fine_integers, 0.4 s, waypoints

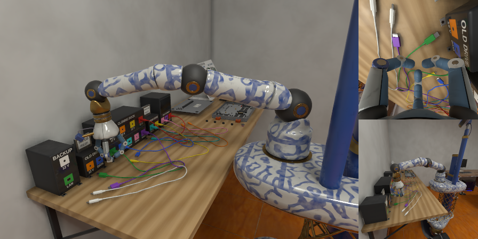R 621 272 73, -9 0 -100, 54 -84 -5, 18, tips 0 -17 133, 15 8 132, -15 8 132. Base. Camera 42 841 494, 43 -83 -34, -89 -45 -4
62071,27195,7346,-29876,-8804,1397,1756,0,-1655,13253,1469,841,13247,-1467,831,13250,0,0,0

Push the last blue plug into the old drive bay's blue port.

62244,22258,9691,-26874,-14142,294,1798,0,-1641,13252,1482,898,13233,-1451,828,13240,10,-5,-1
